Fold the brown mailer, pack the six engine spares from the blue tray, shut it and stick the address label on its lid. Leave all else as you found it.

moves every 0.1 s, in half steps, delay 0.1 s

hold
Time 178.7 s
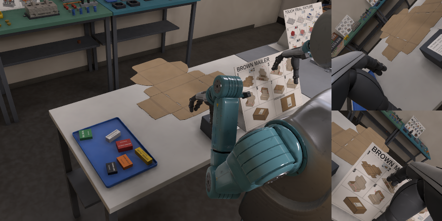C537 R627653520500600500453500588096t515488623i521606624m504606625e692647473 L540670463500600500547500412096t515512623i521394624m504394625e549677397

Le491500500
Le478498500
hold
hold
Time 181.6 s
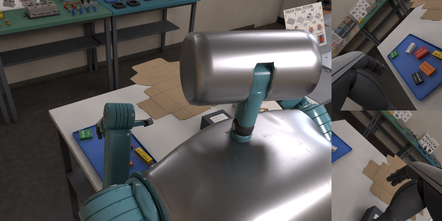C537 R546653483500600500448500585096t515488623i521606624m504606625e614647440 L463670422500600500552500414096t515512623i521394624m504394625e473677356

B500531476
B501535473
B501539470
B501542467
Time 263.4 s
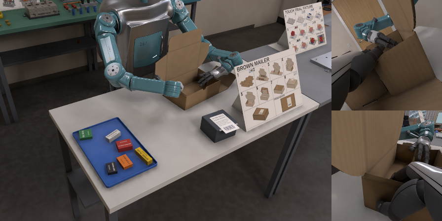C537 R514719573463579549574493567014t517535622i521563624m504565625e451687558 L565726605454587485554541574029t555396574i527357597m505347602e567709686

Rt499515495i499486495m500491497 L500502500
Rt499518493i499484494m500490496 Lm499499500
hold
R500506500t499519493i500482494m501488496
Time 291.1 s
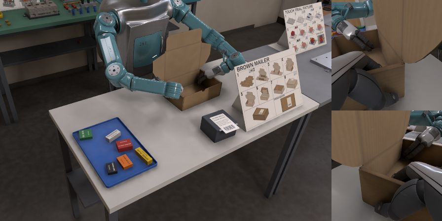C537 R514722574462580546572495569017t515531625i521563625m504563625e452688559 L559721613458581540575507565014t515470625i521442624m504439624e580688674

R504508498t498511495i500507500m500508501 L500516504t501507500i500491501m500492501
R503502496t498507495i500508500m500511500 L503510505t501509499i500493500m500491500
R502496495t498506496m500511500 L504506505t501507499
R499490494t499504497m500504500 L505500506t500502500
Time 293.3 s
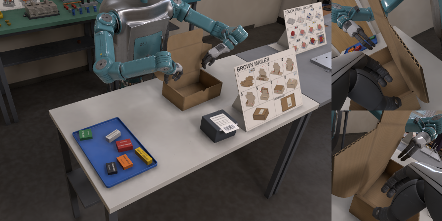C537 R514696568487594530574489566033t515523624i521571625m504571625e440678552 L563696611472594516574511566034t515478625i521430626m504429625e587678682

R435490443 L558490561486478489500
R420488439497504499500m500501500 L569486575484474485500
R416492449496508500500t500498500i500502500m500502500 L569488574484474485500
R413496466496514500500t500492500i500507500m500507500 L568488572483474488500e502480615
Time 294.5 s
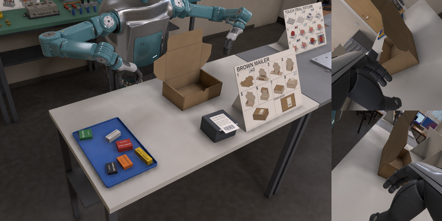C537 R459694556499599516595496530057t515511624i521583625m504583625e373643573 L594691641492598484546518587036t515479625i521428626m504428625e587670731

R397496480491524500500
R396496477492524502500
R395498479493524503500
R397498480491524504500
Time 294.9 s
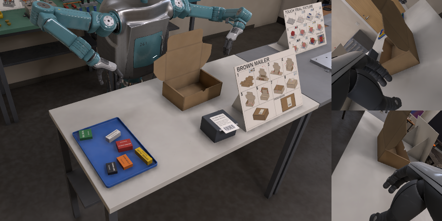C537 R437694552502600509599497512057t515511624i521583625m504583625e364628593 L594691641492598484546518587036t515479625i521428626m504428625e587670730

R397498480491524504500
R397496480491522504500
R405496481491520504500e480510556
R441498488495514503500
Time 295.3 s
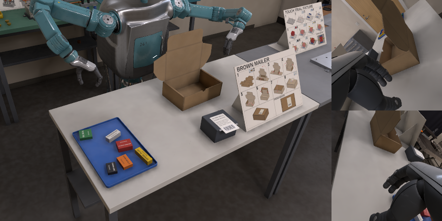C537 R415693548501600502600499495057t515511624i521583625m504583625e360627608 L594691641492598484546518587036t515479625i521428626m504428625e587670730

R480502494
R499502498
hold
hold
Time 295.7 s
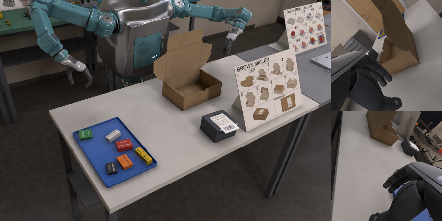C537 R410693547500600500600500490057t515511624i521583625m504583625e359628609 L594691641492598485546518587036t515479625i521428626m504428625e587670730

hold
hold
R500498500 L500498500
hold
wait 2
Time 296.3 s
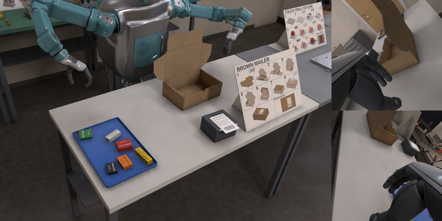C537 R410693547500600500600500491057t515511624i521583625m504583625e360628609 L594691641492598485546518587036t515479625i521428626m504428625e587670730

B500497503
B499488512
B497475524
B496462536
B496452545
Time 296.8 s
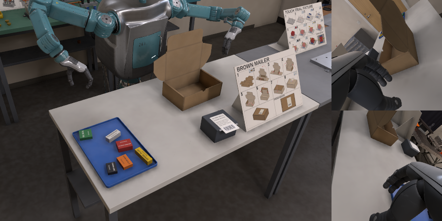C537 R411692540500600500600500496057t515511624i521583625m504583625e357627596 L590691644492598484542518589036t515479625i521428626m504428625e575670733

B496445552
B496441556
B496440558
B497441557
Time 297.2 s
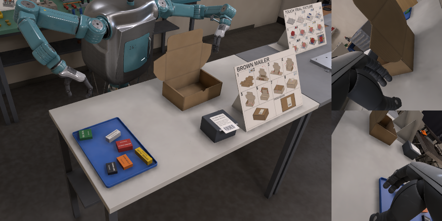C537 R415693522500600500600500510057t515511624i521583625m504583625e353627573 L577691649495598483529518594036t515479625i521428626m504428625e553670736

B497446552
B497454544
L501502502 B497464535
B498476524
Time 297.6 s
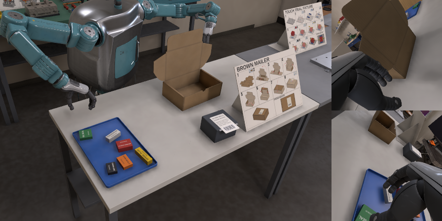C537 R422693501500600500597500526057t515511624i521583625m504583625e353628541 L562690653498598483513518598036t515479625i521428626m504428625e525670734

B499489511
hold
hold
R501500502
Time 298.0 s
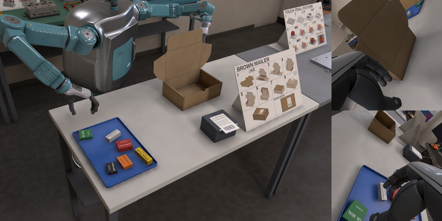C537 R425693496500600500595500530057t515511624i521583625m504583625e354628533 L558691654498598483509518598036t515479625i521428626m504428625e517670733

hold
hold
hold
R497530504
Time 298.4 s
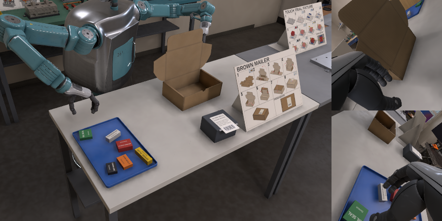C537 R425693496500600500595500530057t515511624i521583625m504583625e354628533 L558691654498598483509518598036t515479625i521428626m504428625e517670733

R495562504
R494574505500502500500
R494568505
R495542504
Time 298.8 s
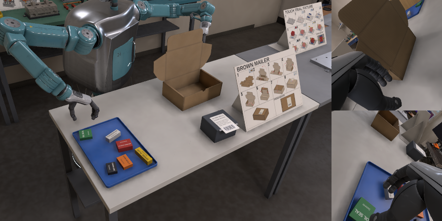C537 R424705497500600500596500529057t515511624i521583625m504583625e354631531 L558691654498598483509518598036t515479625i521428626m504428625e517670733

hold
hold
hold
hold
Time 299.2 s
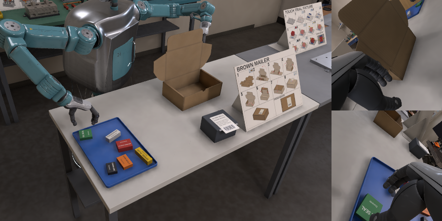C537 R424709497500600500596500529057t515511624i521583625m504583625e354632530 L558691654498598483509518598036t515479625i521428626m504428625e517670733

R497530499
R495556498
R496556497
R499542498
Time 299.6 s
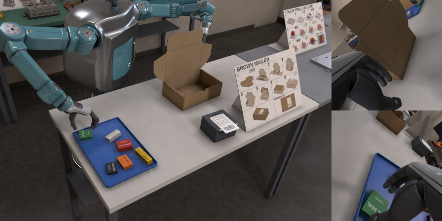C537 R423717497500600500596500529057t515511624i521583625m504583625e355635528 L558691654498598483509517598036t515479625i521428626m504428625e517670733

R500534500
R500530500
R500520500
hold
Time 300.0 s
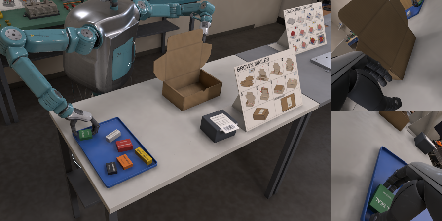C537 R423723497500600500596500529057t515511624i521583625m504583625e356637526 L558691654498598483509518598036t515479625i521428626m504428625e517670733

hold
Rt500504500i500497500m500497500
Rt500509500i500492500m500492500
Rt500503500i500495500m500495500
Rt501507500i500496500m500498500
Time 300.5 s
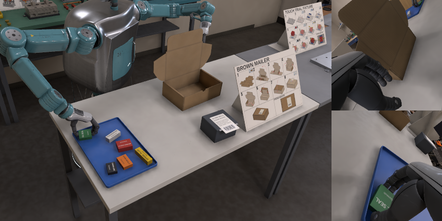C537 R423723497500600500596500529049t515514625i521579626m504579625e356638526 L558691654498598483509518598036t515479625i521428626m504428625e517670733

Rt501515498i500493499m500497499
Rt501520497i499490499m500496499
Rt501518497m500495499
Rt501519496i499487498m500492498
Ri500487498
hold
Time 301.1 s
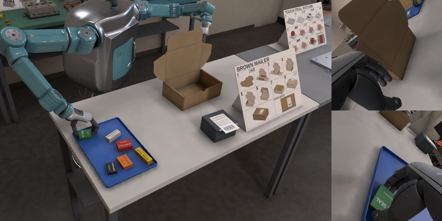C537 R423723497500600500596500529046t515518624i521579625m504579625e356638526 L558691654498598483509518598036t515479625i521428626m504428625e517670733

hold
R500474500
R503446501e494474516
R512426507e494466520
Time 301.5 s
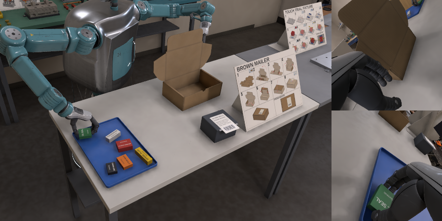C537 R423720497500600500596500529046t515517624i521578625m504579625e356637526 L558691654498598483509517598036t515479625i521428626m504428625e517670733

R520420515e497468521
R532418520500498500500e500470518
R544424528e504472509
R560446538502496499500e513478494
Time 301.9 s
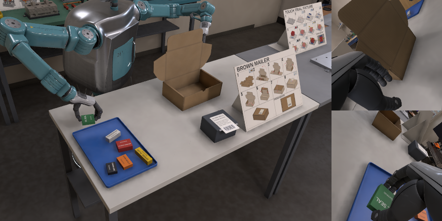C537 R430701501499600500595501530046t515517624i521578625m504579625e355628531 L558691654498598483509517598036t515479625i521428626m504428625e517670733

R572470548502494499500
R584488555499494498500
R589496557499494498500
R590500559502494499500
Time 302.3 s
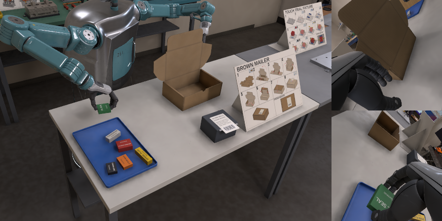C537 R447697512499600499594501534046t515517624i521578625m504579625e363625524 L558691654498598483509517598036t515479625i521428626m504428625e517670733

R592502558502492499500
R593500560501492497500e571512439
R588500558499494498500
R565500544499496498500
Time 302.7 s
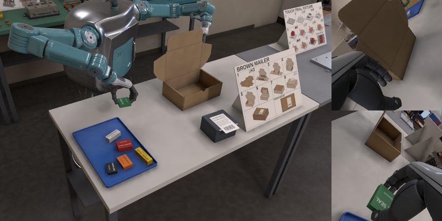C537 R465697523499600500592501539046t515517624i521578625m504579625e373627514 L558691654498598483509517598036t515479625i521428626m504428625e517670733

R544500528501496497500
R532500520e524556471
R532500520502498499500e527584467
R533500522500496500500e533624467 Le500500500
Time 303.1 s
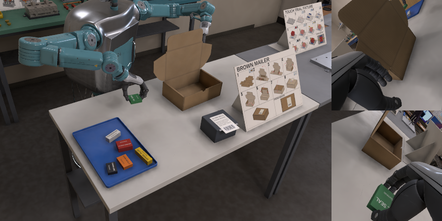C537 R474697530500600500591500541046t515517624i521578625m504579625e383636506 L558691654498598483509517598036t515479625i521428626m504428625e517670733

R534502519499498498500e551670476
R542502522
R556498533500496500500
R562498541500494500500
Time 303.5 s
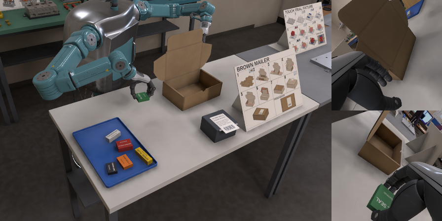C537 R483697535501600501591499542046t515517624i521578625m504579625e394667500 L558691654498598483509517598036t515479625i521428626m504428625e517670733

R574500549500494500500
R585500557500494500500
R591498561497492499500
R591498561499492498500
